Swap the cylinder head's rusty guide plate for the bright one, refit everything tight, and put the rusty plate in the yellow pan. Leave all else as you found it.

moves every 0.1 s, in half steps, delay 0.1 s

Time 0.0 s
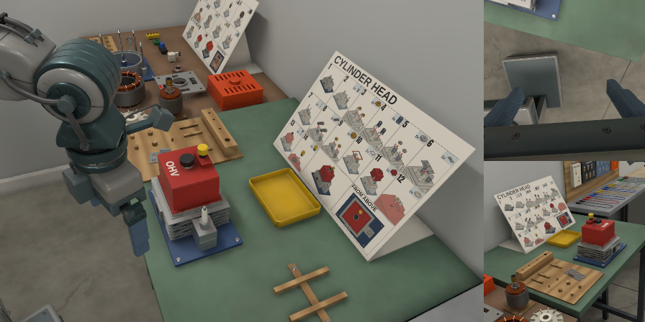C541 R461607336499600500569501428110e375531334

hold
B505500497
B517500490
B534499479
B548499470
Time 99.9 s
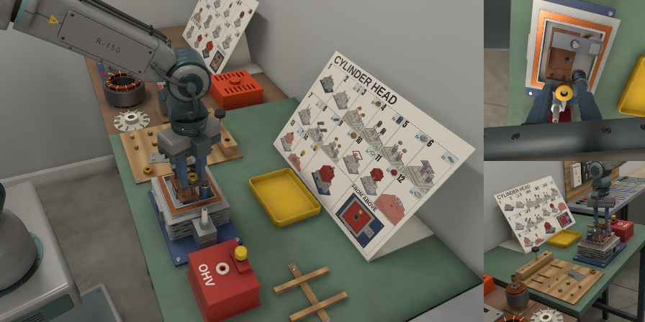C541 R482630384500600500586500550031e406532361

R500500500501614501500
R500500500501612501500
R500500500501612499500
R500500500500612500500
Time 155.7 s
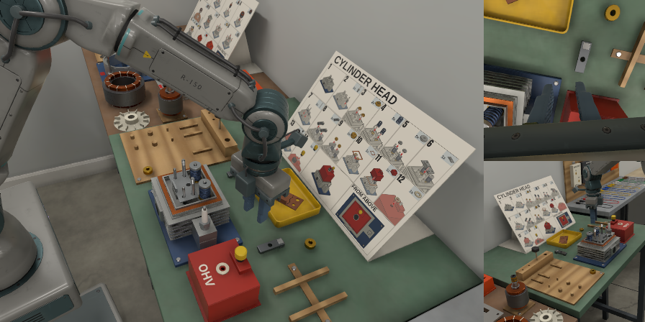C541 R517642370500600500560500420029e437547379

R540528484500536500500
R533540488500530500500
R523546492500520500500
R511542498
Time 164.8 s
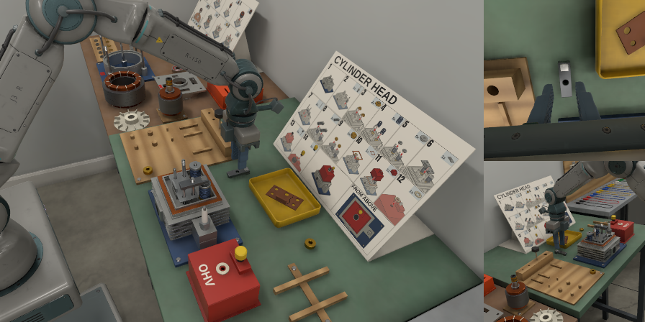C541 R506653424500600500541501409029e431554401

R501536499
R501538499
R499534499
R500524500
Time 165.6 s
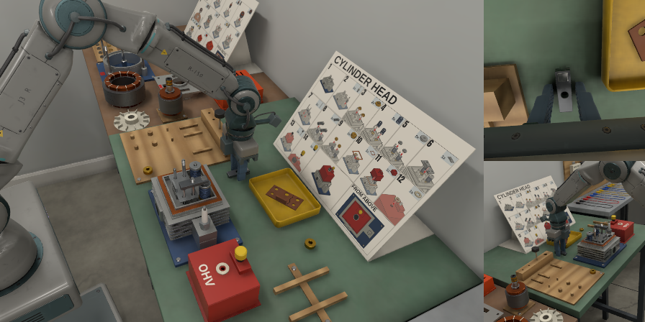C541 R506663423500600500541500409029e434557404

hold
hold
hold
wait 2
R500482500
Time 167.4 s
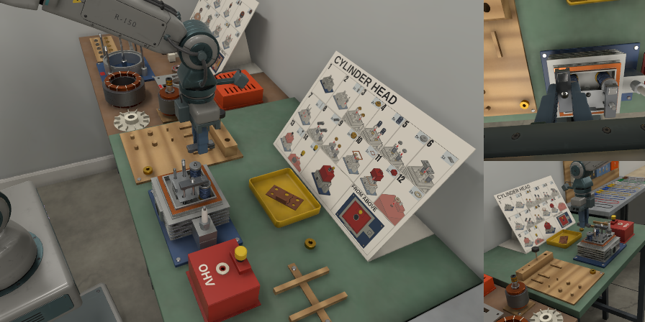C541 R481624402501600500541500409017e404533373

R463502469
R481526485
R493528493
R499518499
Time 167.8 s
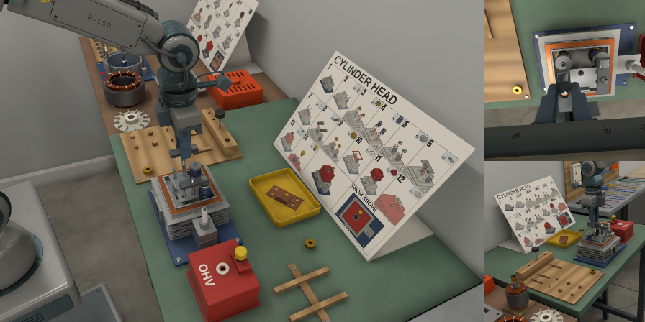C541 R476626398500600500541500409017e401531369

hold
R500500500
hold
hold
R500504500501502501500
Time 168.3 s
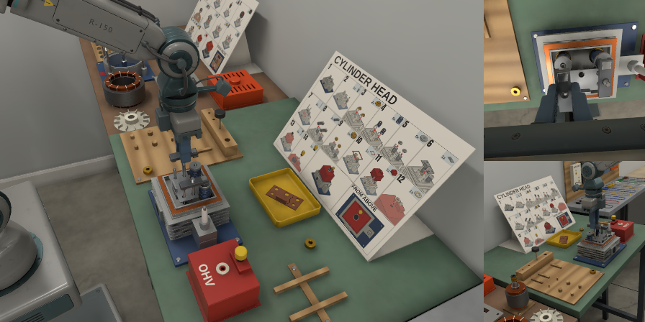C541 R476627398500600500541500409017e401531369

R501508501
R503510500
R500510500
R500510500
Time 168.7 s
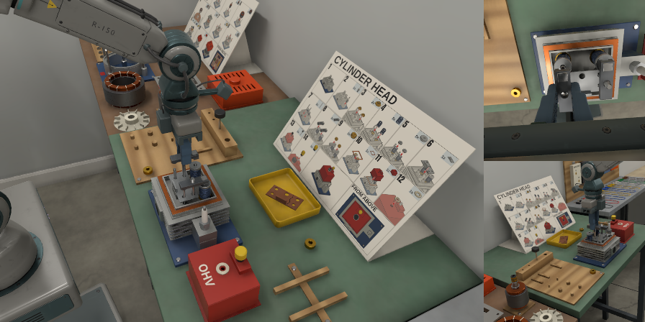C541 R476629398500600500540500408017e402532370

R500512500
R500512500
R500510500
R500510500
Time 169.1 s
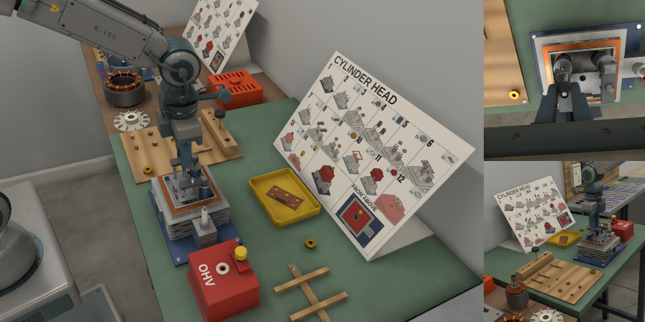C541 R476632398499600500540500409017e403532371

R500510500
R500510500
R500510500
R500512500
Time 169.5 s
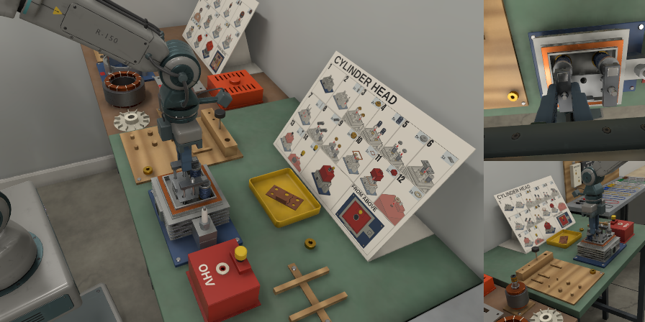C541 R476634398500600500540500409017e404532372

R500510500
R500500500
hold
hold
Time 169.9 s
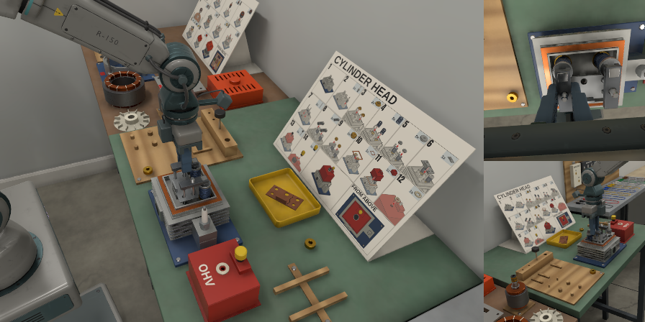C541 R476634398500600500540500409017e404532372

hold
hold
hold
R500500500500500500512
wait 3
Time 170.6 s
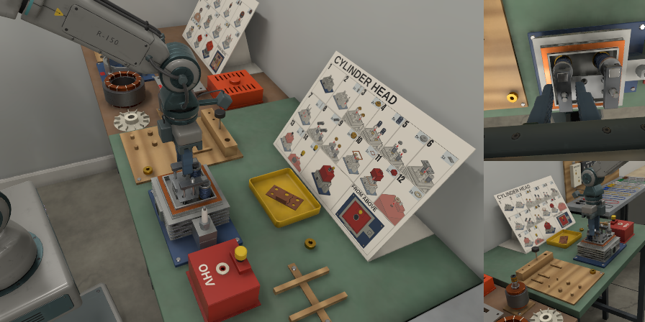C541 R476634398500600500540500409029e404532372

R500498500
R500486500
R500468500
R512452495500494500500
R527446488500486500503
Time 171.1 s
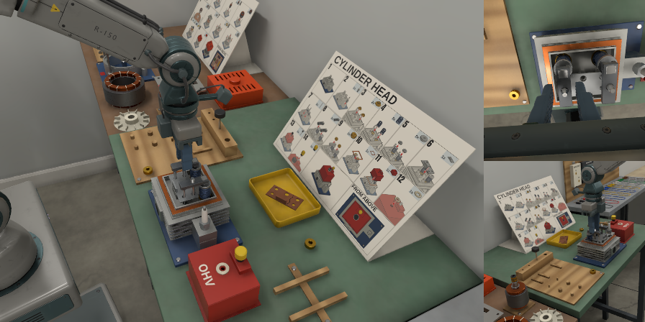C541 R477629398500600500542500409029e402532370

R549468479500476500500
R565496472500468500500
R575516469500462500500
R576520470499462499500
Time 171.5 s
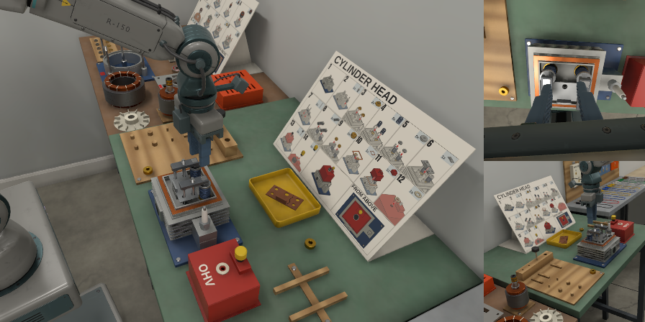C541 R489626393499600500559501420032e409534374

R575520469499462499500
R575522469499462499500
R576526467500462500500
R575526469500462500500
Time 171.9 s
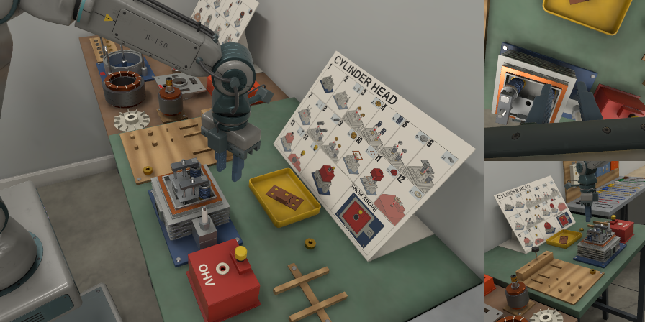C541 R504630386499600500579500438032e423540379

R576528470500462500500
R576528470500462497500
R575528469500462497500
R575526469499462499500
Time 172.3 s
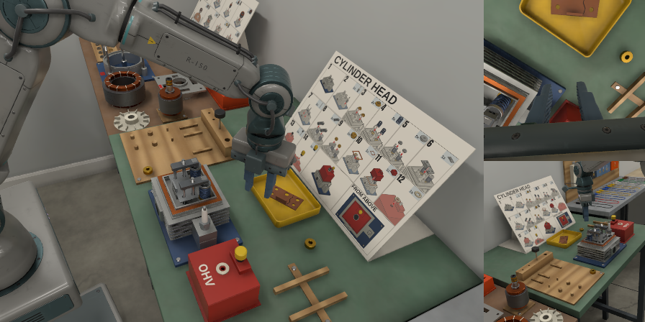C541 R519636380500600500592500461032e437547379

R575526469500462500500
R576528470500462500500
R575528469500462500500
R573528470499462499500
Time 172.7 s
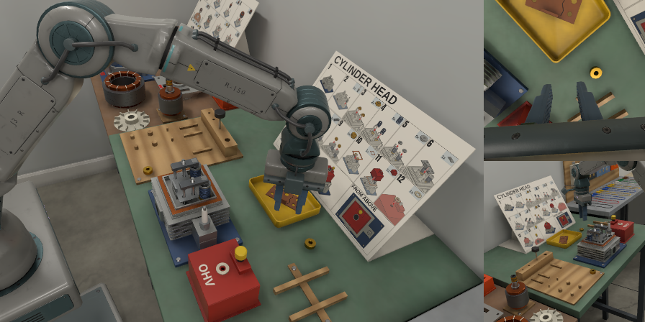C541 R535642374499600500599501488032e451557376

R565536472500468497500e556554486
R549544479501476499500
R530546488500486500500
R513538496
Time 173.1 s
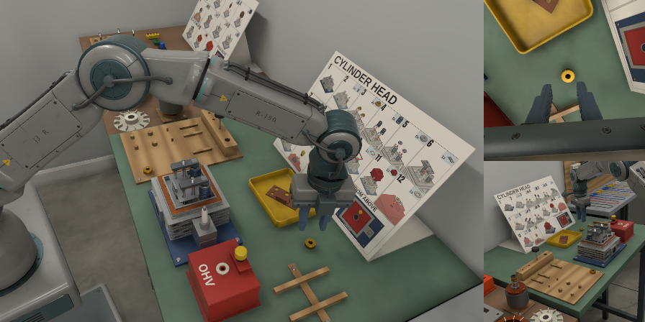C541 R545650369499600500600501506032e461567373

R503522500
R499508501
hold
hold
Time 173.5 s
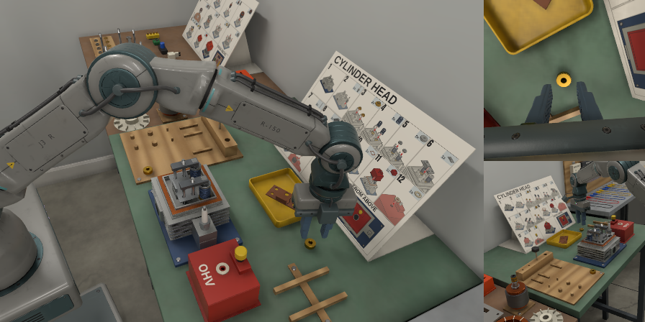C541 R545653369500600500600500506032e461568373

R500510500
R499522501
R499536501
R499538501
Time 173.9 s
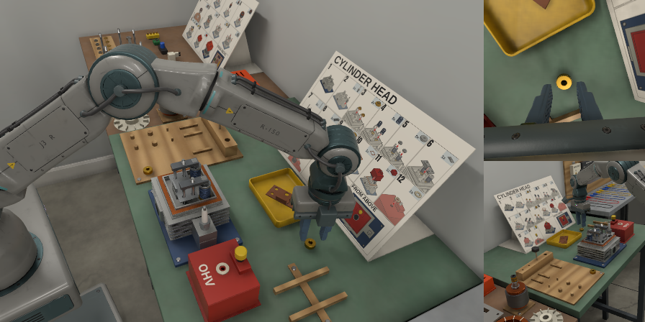C541 R545657369500600500600500506032e462569373

R500534500
R499524499
R499512499
hold
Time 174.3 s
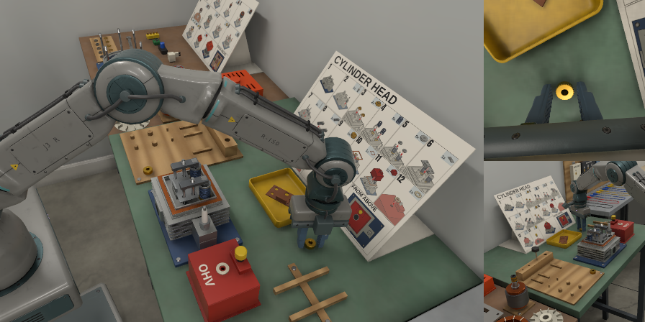C541 R545662369500600500600500506032e463571374

hold
R500500500500498500477
hold
hold
hold
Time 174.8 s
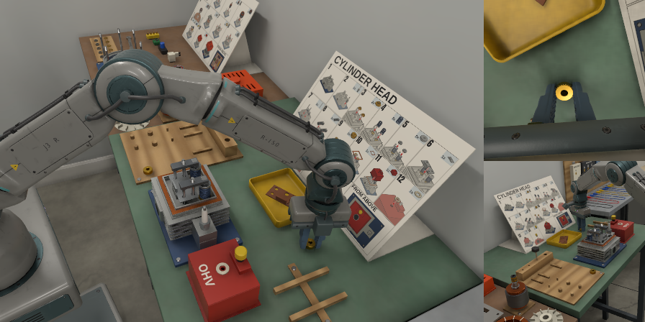C541 R545662369500600500600500507021e463571373

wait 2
R500480500
R496460501
R474440505500490497500
R446436512500480500500
R422434519500470500500
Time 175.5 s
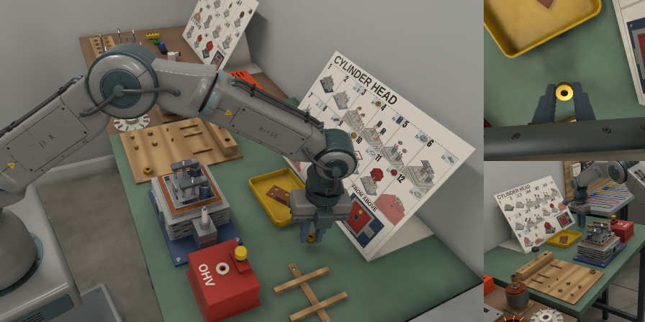C541 R542654370501600500599499511021e457563373

R407438521499466501500
R400442522499462501500
R400442522501462501500
R400442522501462501500
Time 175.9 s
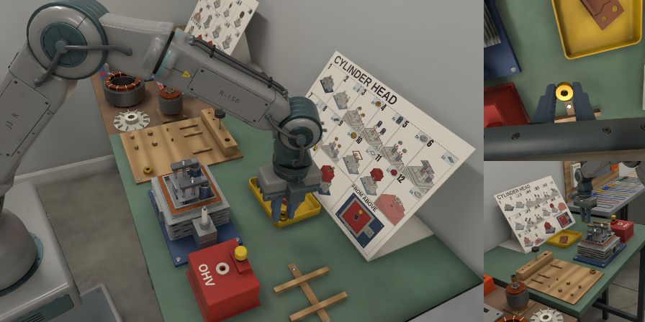C541 R523641374501600500594499535021e439547372

R400442522499462501500
R400442522499462501500
R400442522500462503500
R400442522501462501500
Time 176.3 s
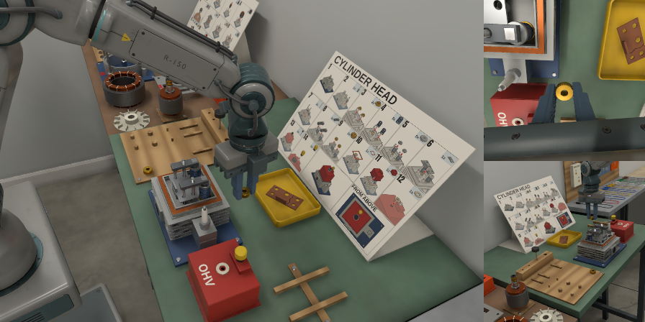C541 R503630379501600500581500558021e420536367

R403446522500462500500
R416470518499468501500
R436498513499474501500
R464520509
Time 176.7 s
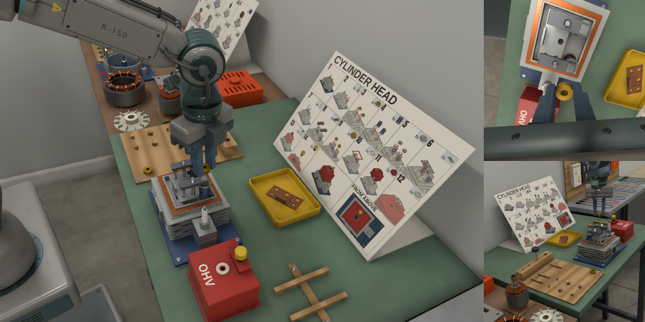C541 R485621383501600500565500576021e404531362

R487528504
R500520500501500501500
R501510499
R500500500
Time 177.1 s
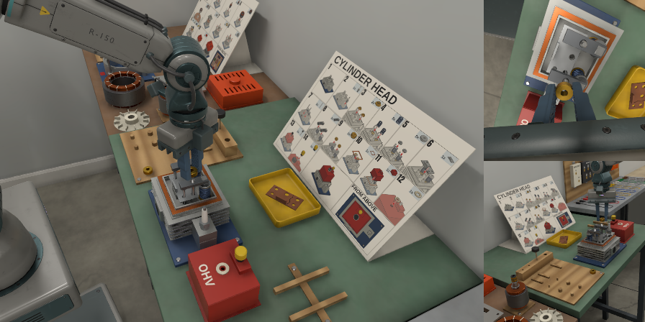C541 R482626383500600500561500579021e404531362

hold
hold
hold
R500502500
R501506501
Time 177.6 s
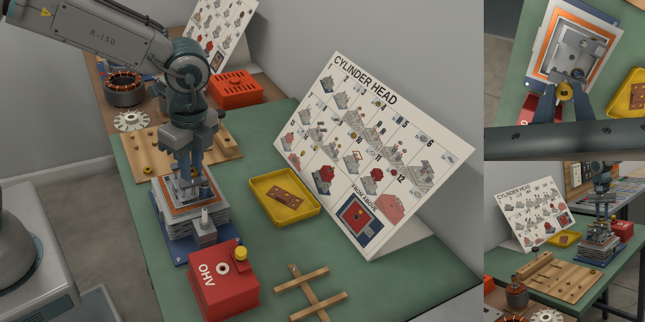C541 R482626383500600500561500579021e404531362

R500510503
R500510503499500501500
R501512501
R501512501
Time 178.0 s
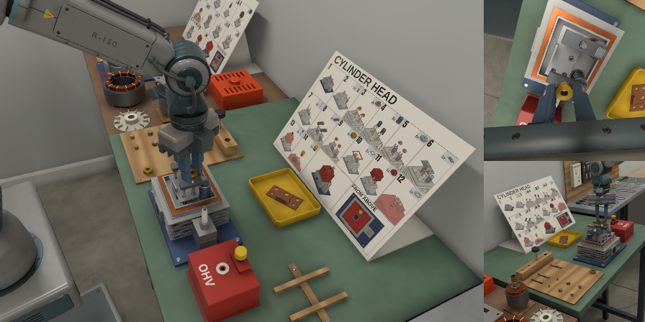C541 R482628384499600500561501579021e405532363

R500512500
R500510500
R500508500
R500500500
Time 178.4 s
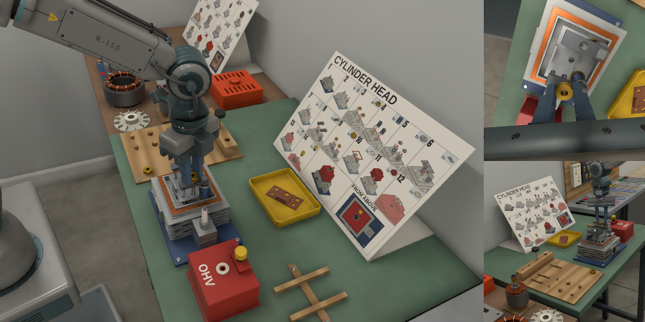C541 R482629384499600500561501579021e406532363

hold
hold
hold
hold
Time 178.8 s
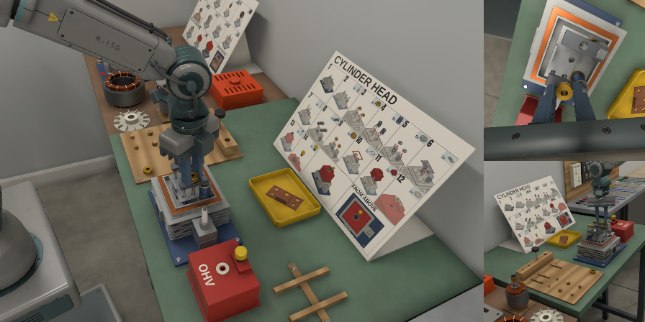C541 R482629384499600500561501579021e406532363

hold
R500500500500546500500
R501502499500592500500
R501502499500616500500
R501502499499616499500
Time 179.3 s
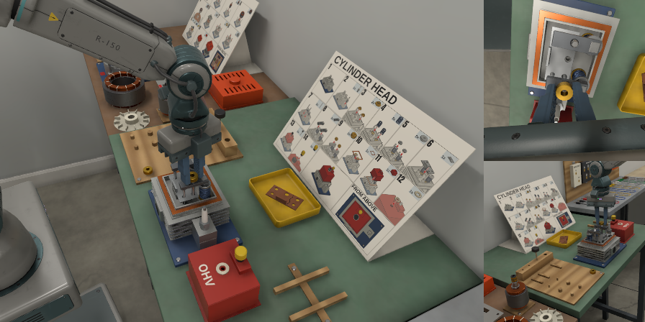C541 R482629384499600500587501549021e406532363

R500502500499616499500
R500502500501618499500
R500502500501618499500
R500502500500618500500
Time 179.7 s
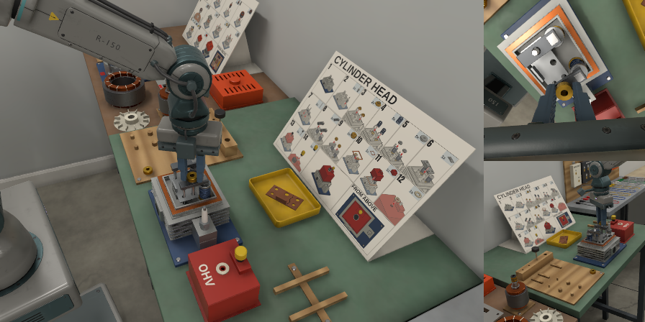C541 R482629384499600500595501469021e406532364

R500502500500618500500
R500502500499618499500
R500502500500618500500
R500502500500618500500
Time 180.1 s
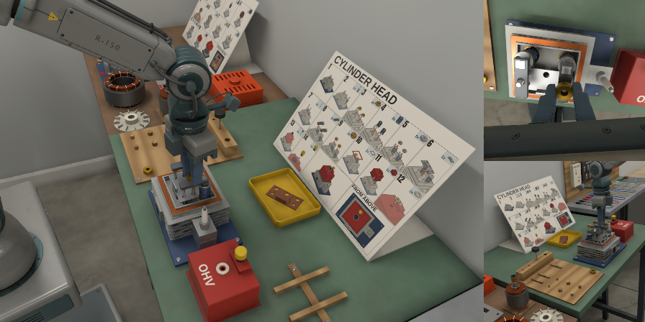C541 R482629384499600500542500409021e406532365

R500502500500618500500
R500502500500618500500
R500502500499618499500
R500502500499616499500
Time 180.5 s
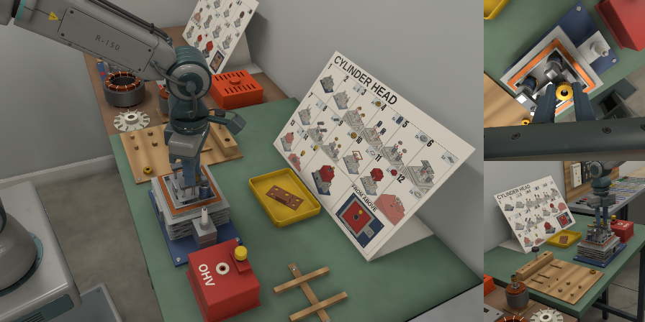C541 R482629384499600500462499408021e405532365

R500502500500616500500
R500502500501618499500
R500502500501618499500
R500502500500610500500
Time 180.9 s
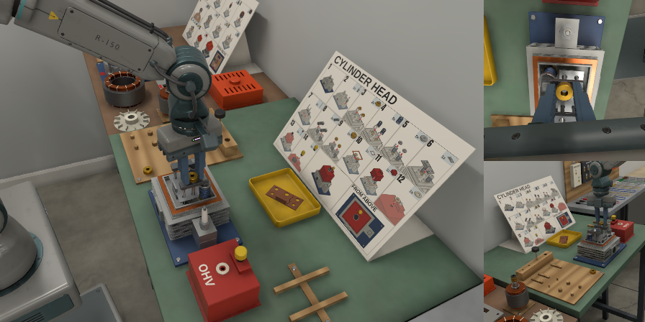C541 R482629384500600500406499465021e405532366

R500502500500572500500
R500502500500524500510
R500502500501464499508
R500502500501418499500
